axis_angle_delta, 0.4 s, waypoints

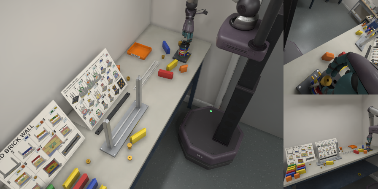R 385 -127 160, 0 0 -100, -38 93 0, 29, tips 14 25 124, 24 69 125, 6 70 125, -10 40 66, -21 39 59. Base. Camera -60 1315 1258, 33 -56 -76, -86 -51 0

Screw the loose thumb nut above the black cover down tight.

position: 0.1 0.0 -0.1; rotation: -0.20 0.06 0.98 1.9; gripper: 3.0; thumb: 0.0 0.0 0.0; middle: 0.0 0.0 0.0; ring: 0.0 0.0 -0.1; little: 0.0 0.0 0.0
base: 0.0 0.0 0.0
